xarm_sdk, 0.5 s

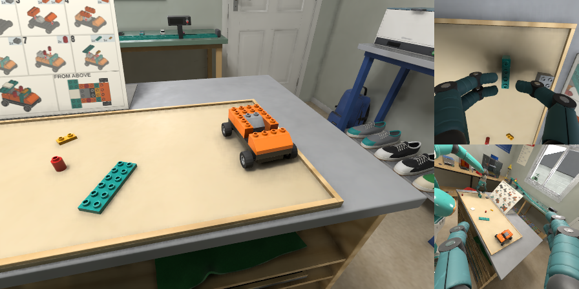R 289 -242 407, 45 86 -23, 84 -33 43, 126, tips 0 -75 146, 12 74 147, -12 74 147. L 400 591 71, -1 0 -100, 96 28 -1, 26, tips 0 22 129, 12 -21 131, -12 -21 130. Base. Head 5 35. Camera 195 8 238, 81 7 -58, 9 -100 0
right.set_servo_cartesian([289.5, -242.0, 407.3, 118.6, -60.7, 126.7])
right.set_gripper_position(850)
right.move_thumb(0.0, -74.9, 145.6)
right.move_index(11.5, 73.6, 146.7)
right.move_middle(-11.5, 73.6, 146.7)
left.set_servo_cartesian([400.4, 591.3, 70.7, -179.6, -0.2, 106.0])
left.set_gripper_position(176)
left.move_thumb(0.0, 22.3, 129.1)
left.move_index(11.5, -21.1, 130.8)
left.move_middle(-11.5, -20.7, 130.5)
base.move(0.0, 0.0, 0.0)
head.move(5.1, 35.5)

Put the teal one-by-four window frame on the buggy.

left.set_servo_cartesian([397.3, 591.2, 45.9, -179.7, -0.2, 106.5])
left.set_gripper_position(173)
left.move_index(11.5, -20.6, 130.6)
left.move_middle(-11.5, -20.8, 130.4)
